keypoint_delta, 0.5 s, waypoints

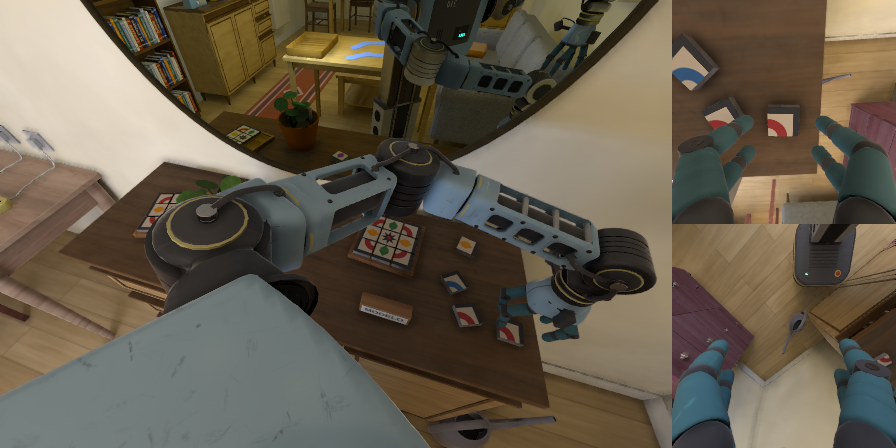R 425 358 -167, 0 100 0, -53 0 85, 112, tips 19 -66 131, 19 66 131, -19 66 131, -19 -66 131. L 373 523 189, 0 100 0, 94 0 -35, 64, tips 19 40 131, 19 -40 131, -19 -40 131, -19 40 131. Base. Head 58 50. Camera 589, 0 77 64, 100 0 0

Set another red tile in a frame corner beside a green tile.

R500500500500500501500500501t500500500i500500500m500500500r500500500 L500512499495499501503499497t500499500i500500500m500500500r500500500 B500500500 E499500
